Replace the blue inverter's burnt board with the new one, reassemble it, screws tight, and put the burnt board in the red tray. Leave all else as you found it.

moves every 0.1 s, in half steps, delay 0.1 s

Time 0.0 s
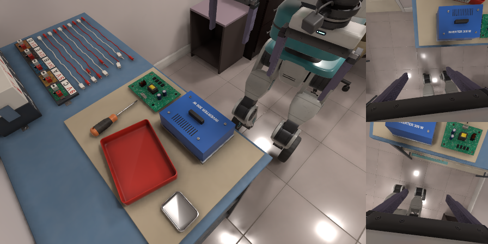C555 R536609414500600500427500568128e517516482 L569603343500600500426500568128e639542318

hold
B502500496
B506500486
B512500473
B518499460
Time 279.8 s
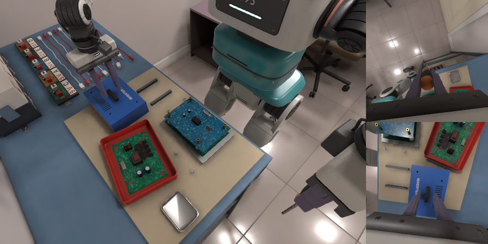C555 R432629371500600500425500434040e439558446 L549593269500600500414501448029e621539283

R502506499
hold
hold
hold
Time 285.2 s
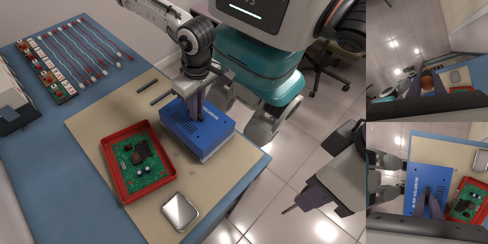C555 R504630342500600500425500434014e454552397 L549593269500600501414501448029e621539283

R500510500
hold
hold
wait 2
R500494500
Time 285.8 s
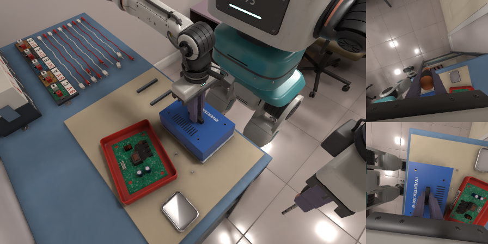C555 R504633342500600500425500434014e454554396 L549593269500600500414501448029e621539283

R500490500
R500490500
R500494500
R500500500500502500500e504490498
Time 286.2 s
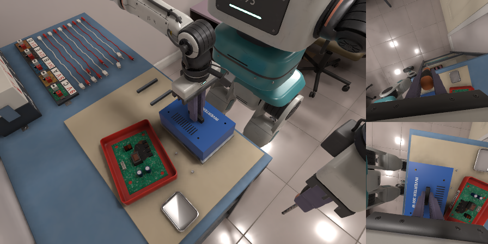C555 R505631342500600500425500434014e454554396 L549593269500600501414501448029e621539283

R500504500e502494499
R502504499
R501504502
R500502500
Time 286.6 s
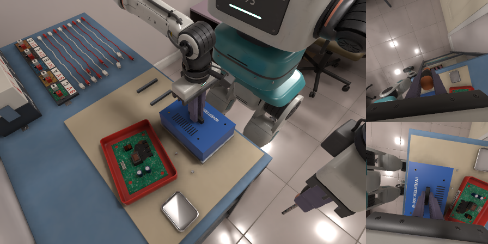C555 R505632342500600500425500434014e454553396 L549593269500600500414501448029e621539283

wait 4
R500500500500500500520
hold
hold
hold
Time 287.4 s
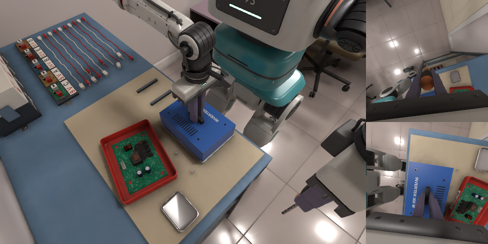C555 R505633342500600500425500434014e454553396 L549593269500600500414501448029e621539283

hold
hold
R500496500
R500490500
R500478500
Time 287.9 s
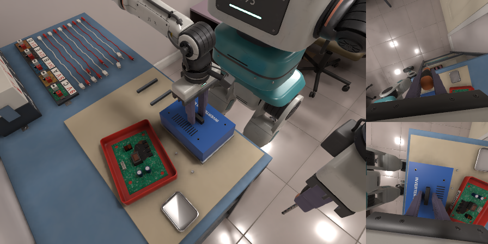C555 R505632342500600500425500434034e454553396 L549593269500600500414501448029e621539283

R501464502
R499458487500500500487
R496456460
R494466435
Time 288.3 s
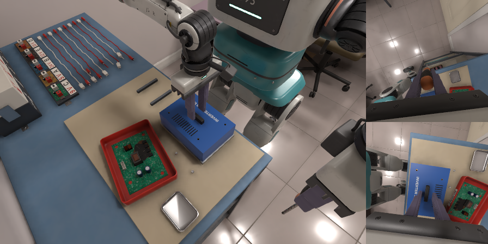C555 R504625341500600500425500434034e454550396 L549593269500600500414501448029e621539283

R490482417
R490498406
R489512404e551514447
R490532413e554522448
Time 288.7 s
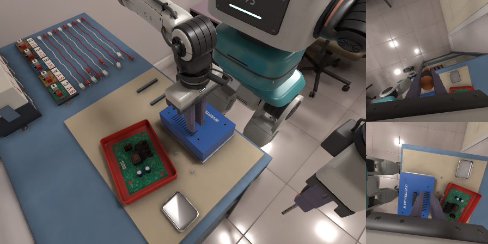C555 R503620323501600501425501434021e463551387 L549593269500600500414501448029e621538283

R492552421e552534454
R493566438
R494574461
R496574482
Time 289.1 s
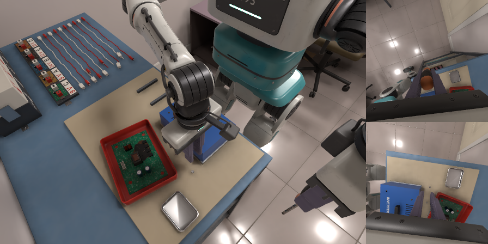C555 R501628308501600501425501434021e474558376 L549593269500600500414501448029e621538283

R499566494
R499550498
R500528500
R500514500
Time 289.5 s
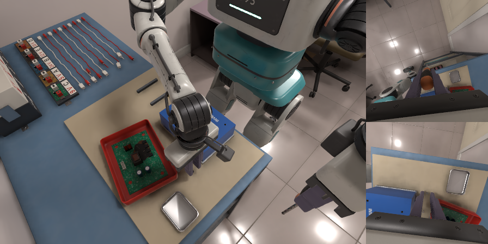C555 R500645304500600500425500434021e476566374 L549593269500600500414501448029e621539283

hold
R500504500
hold
R500500500
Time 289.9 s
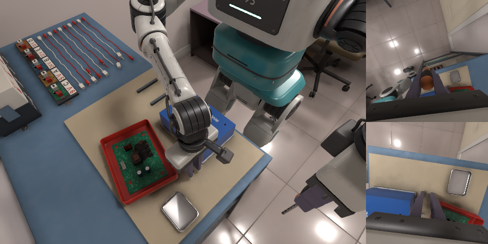C555 R500647304500600500425500434021e476567374 L549593269500600500414501448029e621539283

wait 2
R498508501500498500500
R498514501
R498514501
R500510500
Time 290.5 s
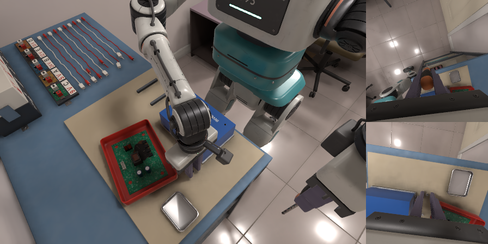C555 R500648304500600500425500434021e476568374 L549593269500600500414501448029e621539283

hold
hold
R500500500500500500479
hold
hold
